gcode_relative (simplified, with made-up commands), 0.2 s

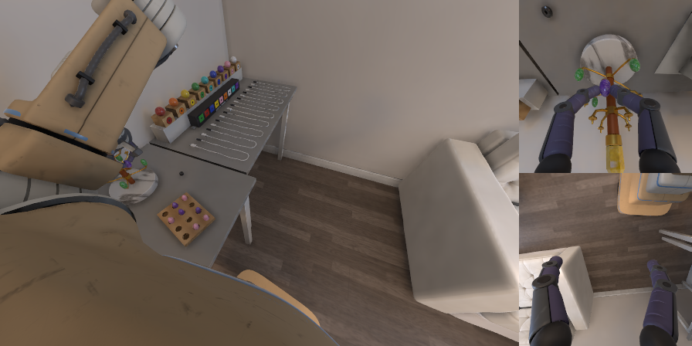R 339 -376 302, 0 0 -100, 0 100 0, 126, tips 0 -74 146, 0 74 147. L 189 637 162, -7 37 -93, -98 -18 0, 11, tips 0 13 145, 0 -14 146. Base. Head 32 50. Camera 87 41 586, 54 34 -77, 53 -85 0

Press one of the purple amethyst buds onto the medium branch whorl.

T2 G91 G1 X-0.4 Y0.1 Z-0.9 A0.0 B0.0 C0.0 S0.0
T2 M100 (thumb) 0.0 -7.0 -4.3
T2 M100 (index) 0.0 9.9 -6.1
